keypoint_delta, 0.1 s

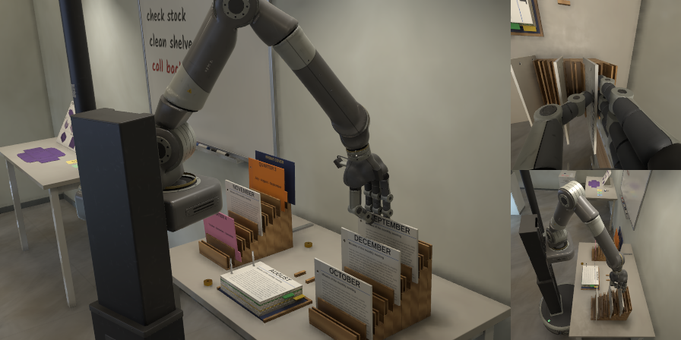R 279 586 1505, 23 96 15, 81 -27 51, 3, tips 0 -18 176, 30 8 189, 0 8 189, -30 12 189. Base. Camera 861, -2 28 96, 100 6 0

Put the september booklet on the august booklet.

R499507498502499503494501500t500500500i500500500m500499500r500500500 B500500500
